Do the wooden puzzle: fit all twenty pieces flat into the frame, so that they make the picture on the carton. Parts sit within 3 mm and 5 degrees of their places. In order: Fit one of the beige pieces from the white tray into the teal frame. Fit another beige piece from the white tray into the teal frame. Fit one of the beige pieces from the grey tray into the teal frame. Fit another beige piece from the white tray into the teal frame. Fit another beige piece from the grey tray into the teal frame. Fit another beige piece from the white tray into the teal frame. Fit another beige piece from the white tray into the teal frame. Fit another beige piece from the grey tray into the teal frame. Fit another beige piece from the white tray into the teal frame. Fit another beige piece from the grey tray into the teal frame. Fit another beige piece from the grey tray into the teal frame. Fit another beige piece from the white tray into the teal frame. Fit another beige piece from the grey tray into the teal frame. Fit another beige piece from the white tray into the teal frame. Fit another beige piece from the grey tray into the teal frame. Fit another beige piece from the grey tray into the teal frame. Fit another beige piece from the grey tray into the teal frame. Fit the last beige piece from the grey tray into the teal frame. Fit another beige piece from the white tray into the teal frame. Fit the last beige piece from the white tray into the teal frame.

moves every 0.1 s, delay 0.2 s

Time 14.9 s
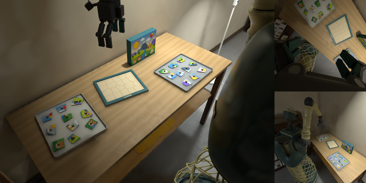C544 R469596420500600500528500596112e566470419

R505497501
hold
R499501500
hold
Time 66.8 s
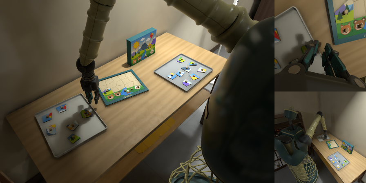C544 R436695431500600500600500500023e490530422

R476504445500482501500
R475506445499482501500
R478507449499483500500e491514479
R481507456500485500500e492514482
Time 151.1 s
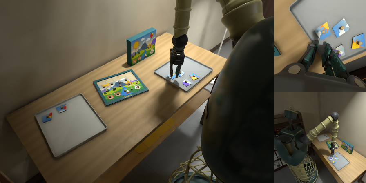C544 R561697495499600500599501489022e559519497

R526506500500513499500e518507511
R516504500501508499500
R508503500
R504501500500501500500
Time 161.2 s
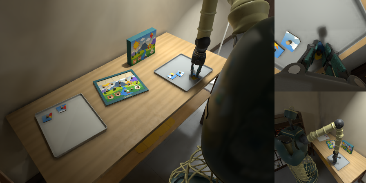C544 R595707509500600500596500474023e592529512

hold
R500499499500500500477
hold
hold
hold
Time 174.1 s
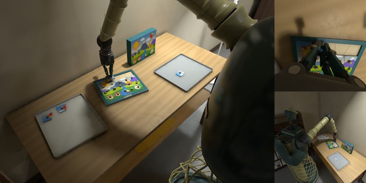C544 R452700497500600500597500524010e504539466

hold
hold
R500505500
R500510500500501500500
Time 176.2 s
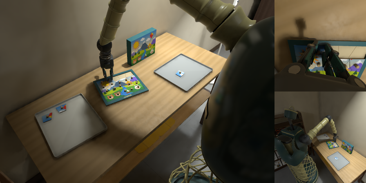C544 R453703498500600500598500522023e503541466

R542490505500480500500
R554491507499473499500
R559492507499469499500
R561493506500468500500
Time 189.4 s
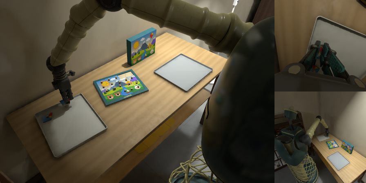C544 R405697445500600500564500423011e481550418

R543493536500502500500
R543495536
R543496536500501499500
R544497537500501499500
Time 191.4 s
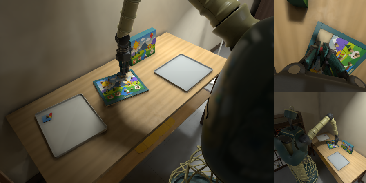C544 R478700507500600500558500419011e513533472

hold
R500501499500501500500
R500505499
R500510500
R500510500
R500508500
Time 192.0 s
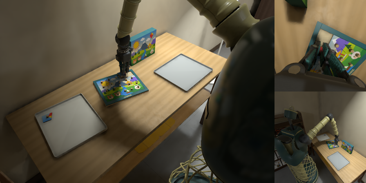C544 R478702507500600500557500418011e512535473

R500505500
R500503499
R500502499
R500502499
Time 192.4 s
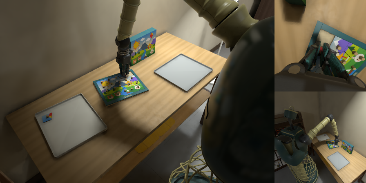C544 R478705507500600500557500418011e511537474

hold
R500501500
hold
hold
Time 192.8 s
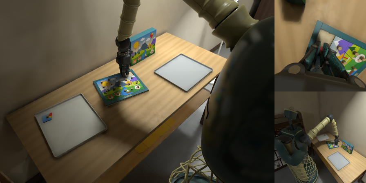C544 R478706507500600500557500418011e511538474

R500501500500500500514
R500501500500500500511
hold
hold
R498494498
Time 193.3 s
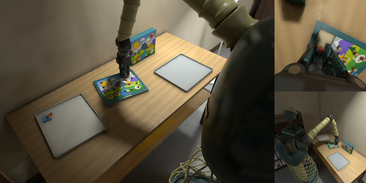C544 R478706507500600500557500418022e512538474

R496484496
R490481490500495500500
R481486482500486500500
R470491473500476500500
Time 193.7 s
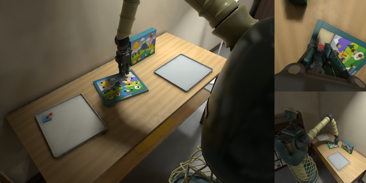C544 R476702506500600500558500419022e512536473

R460492466500467500500
R457493462500463500500
R456493461500461500500e488502485
R456494461500461500500e489504488
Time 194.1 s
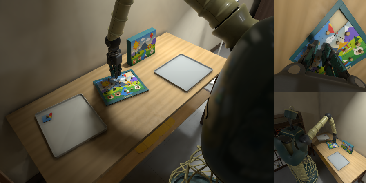C544 R460697492500600500589500454022e507533464

R456495462500462500500e489507490
R456497461500462500500e489509491
R456497461499461501500e488511491
R456497461499462501500e488514492
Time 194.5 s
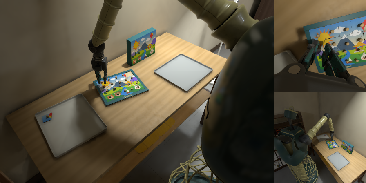C544 R441695475501600501599499512022e501536458

R456498461500462501500e488517494
R456500462500462500500
R456501462499462500500
R456501461499462501500
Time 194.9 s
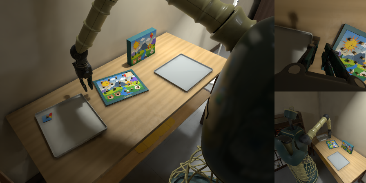C544 R421694458501600501576499565022e495543454

R456502461499461501500
R456503461500461501500
R456504461500462501500
R457505461499462501500
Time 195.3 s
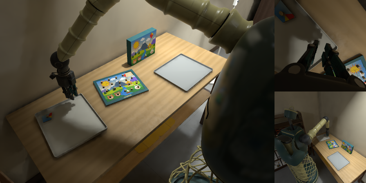C544 R402695441501600500527500596022e488555450

R457506461499462501500e483541484
R459507464500464501500
R464507469500468501500
R472506475500474501500
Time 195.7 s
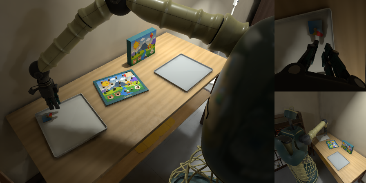C544 R383698424501600500471500596022e481573441

R481505482500482501500
R489504489500490501500
R494502494500495501500
R497501498500498501500
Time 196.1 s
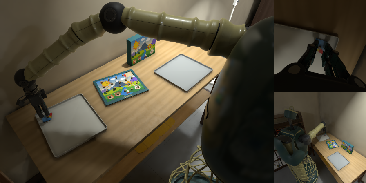C544 R374700416501600500444500583022e477583434

hold
hold
hold
R501505501
R501511501
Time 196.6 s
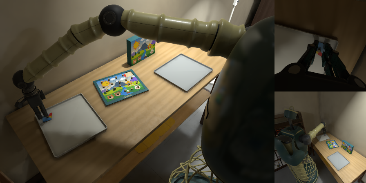C544 R374700415500600500443500582022e477584433

R501514501
R500512500
R500508499
R501504499
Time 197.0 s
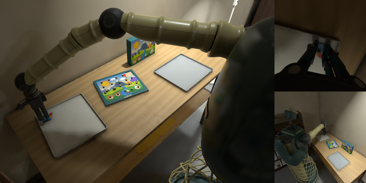C544 R374705416500600500443500582022e476588432

R500501500
hold
hold
hold
R500499500500500500478
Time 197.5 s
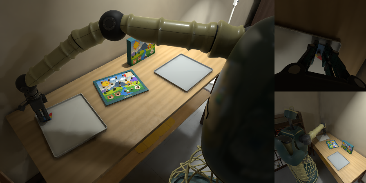C544 R374707416500600500443500582022e476589432

hold
hold
hold
R502493501
R504479503
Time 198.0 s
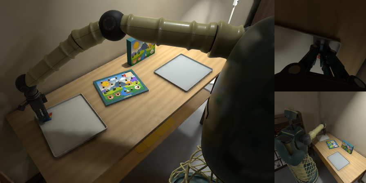C544 R374706416500600500443500582011e476589432

R511474509500505500500e507472517
R522482518500515500500
R534491528500525500500
R542492536499533499500
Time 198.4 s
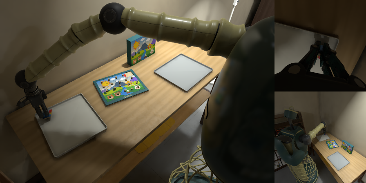C544 R377699419500600501448499585011e479577439

R547492539499538499500
R549492540500539499500
R549494540500539499500e520463520
R549495540500540499500e520466518
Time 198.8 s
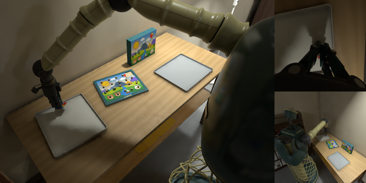C544 R393696432499600500489500599011e485563448

R548497540500539499500
R549497541500540499500
R549498540500539499500
R549498541500539499500
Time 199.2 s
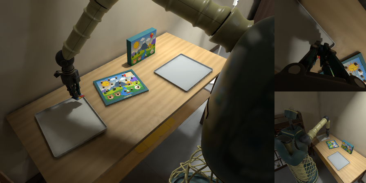C544 R417694452499600500553501585011e496544456

R548499541500539499500
R548500540500540499500e515484509
R547501539500539499500e515487511
R548502540501539499500e514489511
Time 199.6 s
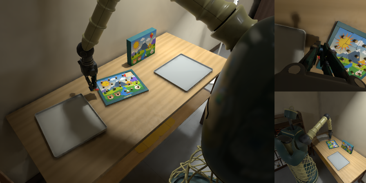C544 R438694470499600500591501541011e503535461

R548503540501538499500e513491511
R549504540500539499500
R548504540500539499500
R548506539500538499500
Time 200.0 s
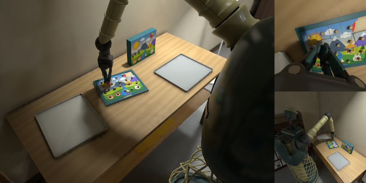C544 R459695488500600500598500482011e510530467

R544506536501536500500
R539506532501533500500
R531505525501526499500
R521504518500518499500
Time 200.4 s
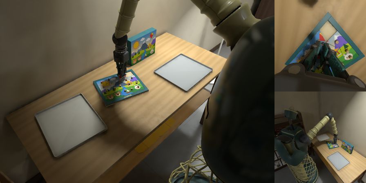C544 R479698504499600500573500432011e516530474

R512503511500511500500
R507502505
R503501501501501500500
hold
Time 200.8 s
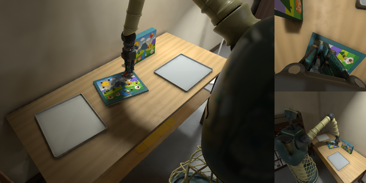C544 R487700512500600499554500416011e519531478

hold
hold
hold
R500505500
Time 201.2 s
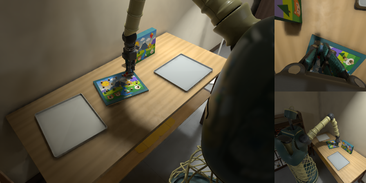C544 R487700512500600500554500416011e518531477

R499510500
R499510500
R500507500
R501505499
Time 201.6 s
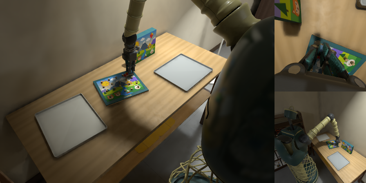C544 R487703512500600500554500416011e517534478

R500503499
R500503499
hold
R501501500
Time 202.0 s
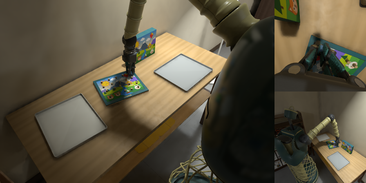C544 R487705512500600500554500416011e516536479

hold
hold
hold
R500500499500501500515
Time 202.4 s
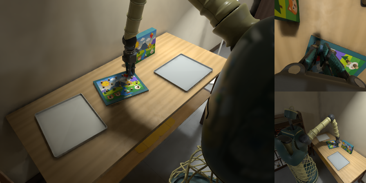C544 R487706512500600500554500416011e516536479

R500500499500501500512
R500500500
R500500500
R500493498
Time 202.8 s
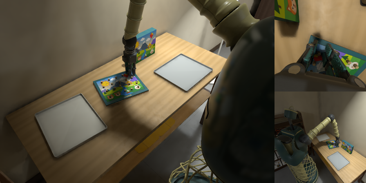C544 R487706512500600500553500416023e516536479

R499482496
R497474490500496500500e506478490
R493472481500490500500e505476486
R490469471500484499500e504472480
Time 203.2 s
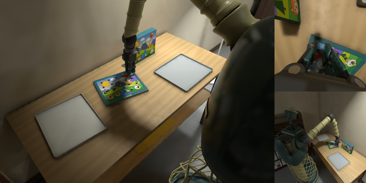C544 R487701511500600500554500416023e517533477

R488465464500479499500e504468474
R488463462500478500500
R490467465499480500500
R492474473499484499500
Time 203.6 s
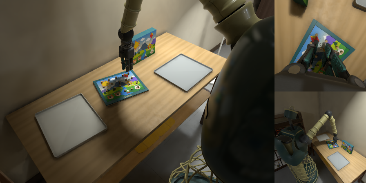C544 R482685496500600501576501436023e520517466

R494483483500488499500
R495490489500493500500
R497494493499497500500
hold
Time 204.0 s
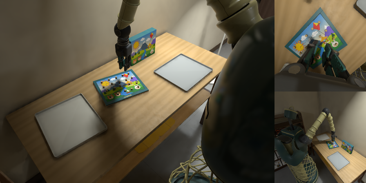C544 R479677487500600501587500451023e522510459

hold
R500500500500500500500
hold
hold
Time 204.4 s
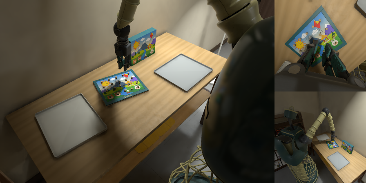C544 R479676487500600500588500452023e522510460

hold
hold
hold
hold
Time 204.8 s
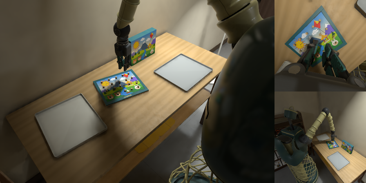C544 R479676487500600500588500452023e522510460

hold
hold
hold
hold
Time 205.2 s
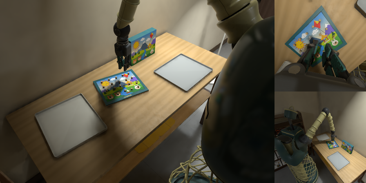C544 R479676487500600500588500452023e522510460

hold
hold
hold
hold
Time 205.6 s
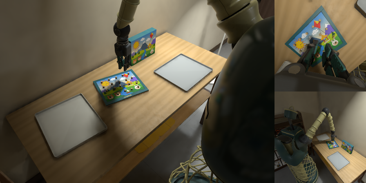C544 R479676487500600500588500452023e522510460

done
